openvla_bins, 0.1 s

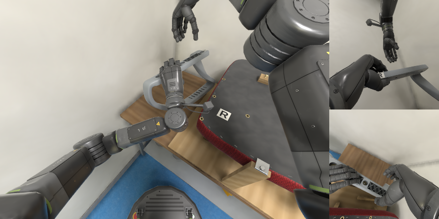R 83 -276 493, 29 76 59, -60 -33 73, 74, tips 15 2 124, 21 91 125, 4 91 125, -13 92 122, -28 93 108. L 51 -163 511, 13 -57 81, 27 81 52, 15, tips 15 -30 124, 22 -59 125, 4 -61 124, -13 -61 121, -28 -60 109. Base. Head 0 48. Camera 622, 0 -63 -78

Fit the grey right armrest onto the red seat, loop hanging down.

129 136 131 126 126 132 197 128 128 128 128 128 128 128 128 128 128 128 128 128 128 128 127 131 126 130 128 130 1 128 128 128 128 128 128 128 128 128 128 128 128 129 128 128 128 128 128 128 128
